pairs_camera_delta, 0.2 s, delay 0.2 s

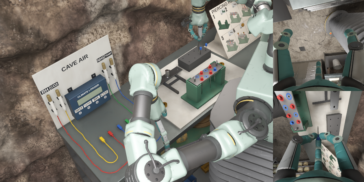R 310 -267 1560, 13 72 68, -3 -68 73, 6, tips 0 -12 146, 9 5 146, -9 5 146. L 58 132 1055, 14 73 67, 50 -64 59, 142, tips 0 82 147, 71 -41 147, -71 -41 147. Base. Camera 1159, -14 -73 -67

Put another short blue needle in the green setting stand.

R: position x=+9 y=+61 z=-67 rotation rx=-3.1 ry=-13.7 rz=-13.2 grip=-6 thumb thumb_x=+0 thumb_y=+11 thumb_z=-6 index index_x=-14 index_y=-8 index_z=-10 middle middle_x=+15 middle_y=-8 middle_z=-10 | L: position x=+0 y=+0 z=+0 rotation rx=+0.0 ry=+0.0 rz=+0.0 | base forward=+0 left=+0 turn_left=+0.0
